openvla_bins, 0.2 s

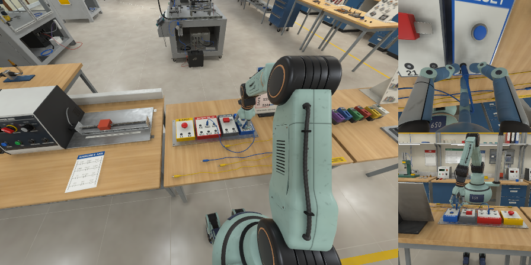R 279 -46 822, 16 61 77, 94 15 -31, 23, tips 0 -19 146, 17 9 146, -17 9 145. Base. Camera 715, 0 -58 -81

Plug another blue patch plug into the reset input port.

130 127 126 133 114 138 48 128 128 128 128 128 128 128 128 128 128 128 128
